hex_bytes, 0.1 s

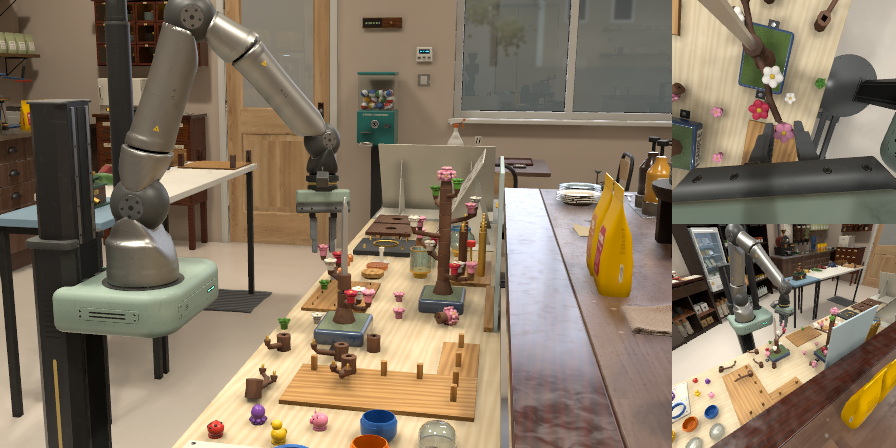R -26 365 1591, 1 99 -13, -99 0 -11, 25. Camera 526, 0 19 98, 100 0 0

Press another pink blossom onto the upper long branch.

7FD801815800800800FFF
